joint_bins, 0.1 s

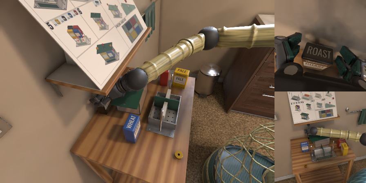R joints 78 4 95 77 25 64 71, 947 276 114, 82 21 -54, 25 -97 0, 98. Torso joints 637. Camera 541 567 581, 38 -59 -71, -87 -49 -7

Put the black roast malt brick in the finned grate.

128 128 128 127 128 128 128 160 128
